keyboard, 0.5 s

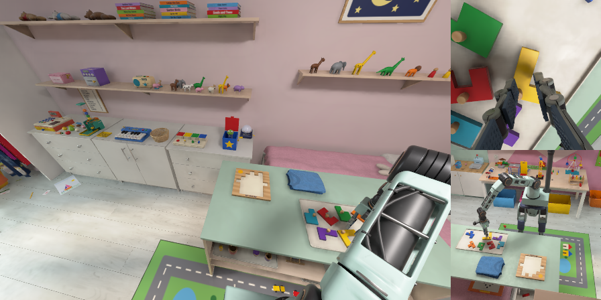R 621 742 342, 0 100 0, 56 0 -83, 26. Base. Camera 812, 0 61 79, 100 0 0

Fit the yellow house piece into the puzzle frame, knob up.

> a27 f2 w2
